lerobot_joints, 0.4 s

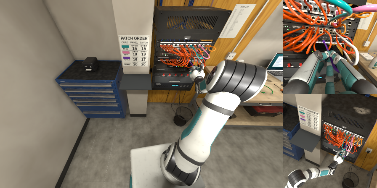R joints 40 22 115 152 52 -24, 661 -382 1188, 95 -31 2, -20 -65 -74, 1, tips 0 -10 148, 9 -3 151, 6 6 151, -4 6 151, -8 -4 150. Torso joints 675. Base. Camera 21 173 1622, 68 -10 -73, -15 -99 0
{"j1.pos": 39.9, "j2.pos": 22.0, "j3.pos": 115.2, "j4.pos": 152.0, "j5.pos": 51.9, "j6.pos": -24.1, "grip.pos": 1, "thumb_x.pos": 0.0, "thumb_y.pos": -9.9, "thumb_z.pos": 147.7, "index_x.pos": 9.3, "index_y.pos": -2.6, "index_z.pos": 151.4, "middle_x.pos": 5.6, "middle_y.pos": 6.4, "middle_z.pos": 151.0, "ring_x.pos": -4.3, "ring_y.pos": 5.8, "ring_z.pos": 150.7, "little_x.pos": -8.3, "little_y.pos": -3.7, "little_z.pos": 150.2, "t1.pos": 675.4, "forward.pos": 0.0, "left.pos": 0.0, "turn_left.pos": 0.0}

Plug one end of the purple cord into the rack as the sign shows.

{"j1.pos": 38.5, "j2.pos": 21.4, "j3.pos": 116.0, "j4.pos": 156.0, "j5.pos": 50.9, "j6.pos": -26.6, "grip.pos": 38, "thumb_x.pos": 0.0, "thumb_y.pos": 25.3, "thumb_z.pos": 118.8, "index_x.pos": -42.1, "index_y.pos": 13.6, "index_z.pos": 99.8, "middle_x.pos": -26.0, "middle_y.pos": -35.5, "middle_z.pos": 100.1, "ring_x.pos": 26.8, "ring_y.pos": -36.6, "ring_z.pos": 100.3, "little_x.pos": 38.4, "little_y.pos": 12.7, "little_z.pos": 100.6, "t1.pos": 675.4, "forward.pos": 0.2, "left.pos": 0.0, "turn_left.pos": 0.0}
